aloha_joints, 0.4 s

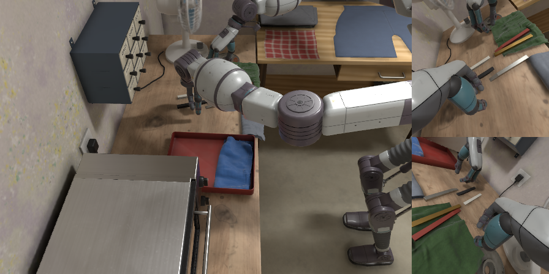R joints 88 62 -68 94 80 -49 -5, 788 -344 874, 2 1 -100, 83 56 3, 24, tips 21 36 153, 30 80 155, 6 80 155. L joints 109 12 -90 58 94 -65 -29, 870 -64 871, -8 26 -96, -29 92 27, 26, tips 21 -35 153, 30 -81 155, 6 -81 155. Torso joints 436. Base. Camera 700 984 1855, 9 -67 -74, -100 -9 -4
[1.899, 0.216, -1.570, 1.007, 1.638, -1.139, -0.513, 0.22, 0.021, -0.035, 0.153, 0.030, -0.081, 0.155, 0.006, -0.081, 0.155, 1.539, 1.085, -1.184, 1.647, 1.388, -0.849, -0.088, 0.20, 0.021, 0.036, 0.153, 0.030, 0.080, 0.155, 0.006, 0.080, 0.155, 0.436, 0.000, 0.000, 0.000]

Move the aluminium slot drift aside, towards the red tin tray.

[1.864, 0.312, -1.556, 1.253, 1.594, -1.003, -0.367, 0.22, 0.021, -0.034, 0.153, 0.030, -0.082, 0.155, 0.006, -0.081, 0.154, 1.538, 1.084, -1.185, 1.647, 1.387, -0.848, -0.088, 0.20, 0.021, 0.036, 0.154, 0.030, 0.081, 0.155, 0.006, 0.080, 0.155, 0.436, 0.000, 0.000, 0.000]
